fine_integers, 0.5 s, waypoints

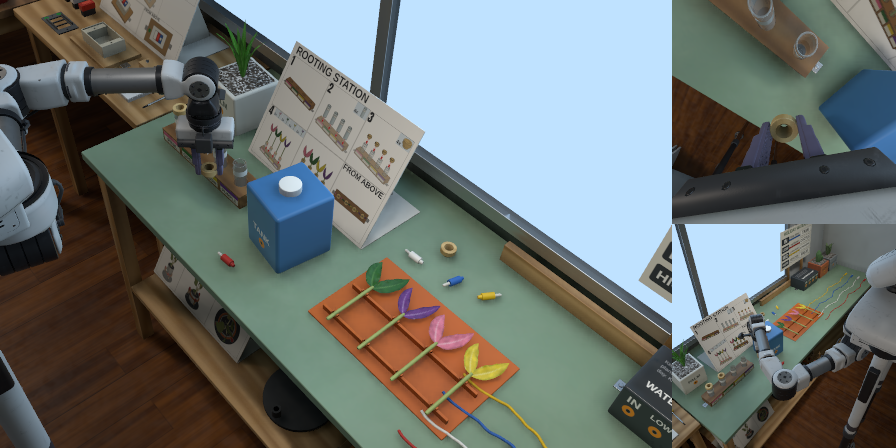R 663 147 161, 0 -1 -100, 76 -64 0, 34. Base. Camera 93 -808 1156, 49 49 -72, 75 -66 6
66319,14728,16119,28460,13232,-87,3378,0,0,0

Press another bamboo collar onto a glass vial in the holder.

75000,24674,14635,28489,13252,24,10,1,3,1
